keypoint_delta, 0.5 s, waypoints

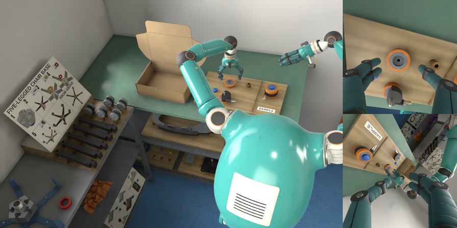R 396 1138 1294, -78 61 17, -60 -64 -48, 36, tips 0 -27 146, 12 26 146, -12 26 147. L 163 1354 1464, 0 100 0, 98 -1 -21, 80, tips 0 49 146, 12 -49 147, -12 -48 147. Base. Camera 1431, -9 74 67, 99 12 0

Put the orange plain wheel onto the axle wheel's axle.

R500500500503503502497497498t500500500i500500500m500500500 L497540500505500500497500501t500500500i500500500m500500501 B500500500
